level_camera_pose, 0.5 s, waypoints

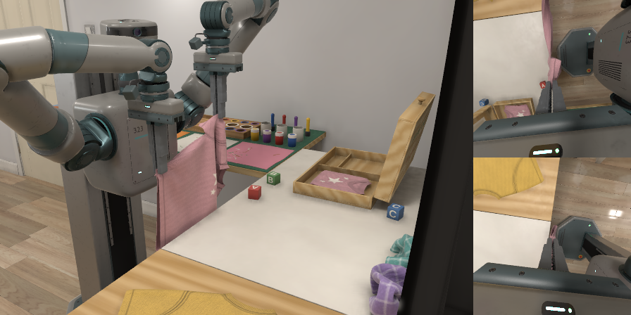R -184 348 916, 0 100 1, -85 0 52, 3. L -51 269 1129, 0 100 0, -87 1 49, 5. Base. Camera 549, 0 33 94, 100 1 0
R454587479500600501415500552003 L487567532500600500413501549005 B500500500

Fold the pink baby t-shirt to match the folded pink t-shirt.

R464592473500600500415500552000 L501572524500600499417501556006
